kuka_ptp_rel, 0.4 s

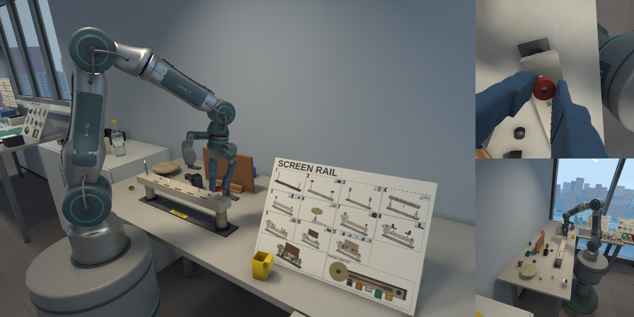R joints 16 8 120 0 62 -90, 388 -105 162, -17 5 -98, -94 27 18, 26. Torso joints 63. Base. Camera -81 -910 588, 55 77 -34, 80 -60 -7

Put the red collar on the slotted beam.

PTP_REL {A1 -0.11, A2 1.12, A3 0.87, A4 0.02, A5 -1.99, A6 0.11}
GRIP(17.9)
